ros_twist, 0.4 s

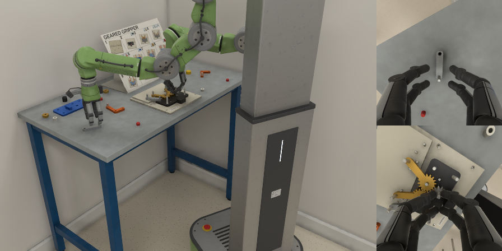R 382 175 63, 0 0 -100, -57 -82 0, 6, tips 19 -12 147, 18 10 147, -18 7 145, -18 -8 145. L 301 575 46, 0 0 -100, 100 -2 0, 38, tips 18 27 147, 18 -27 146, -18 -27 147, -18 27 147. Base. Camera -1126 855 776, 79 -39 -48, -45 -90 -1

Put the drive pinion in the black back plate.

right_twist: {linear: {x: -0.001, y: -0.002, z: -0.008}, angular: {x: 0.01, y: 0.00, z: -0.02}}
right_gripper: {position: 0.000}
right_thumb: {thumb_x: 0.000, thumb_y: 0.000, thumb_z: 0.000}
right_index: {index_x: 0.000, index_y: 0.000, index_z: 0.000}
right_middle: {middle_x: 0.000, middle_y: 0.000, middle_z: 0.000}
right_ring: {ring_x: 0.000, ring_y: 0.000, ring_z: 0.000}
left_twist: {linear: {x: 0.000, y: 0.001, z: 0.000}, angular: {x: 0.00, y: 0.00, z: 0.00}}
left_gripper: {position: 0.038}
left_thumb: {thumb_x: 0.000, thumb_y: 0.000, thumb_z: 0.000}
left_index: {index_x: 0.000, index_y: 0.000, index_z: 0.000}
left_middle: {middle_x: 0.000, middle_y: 0.000, middle_z: 0.000}
left_ring: {ring_x: 0.000, ring_y: 0.000, ring_z: 0.000}
cmd_vel: {linear: {x: 0.000, y: 0.000}, angular: {z: 0.000}}
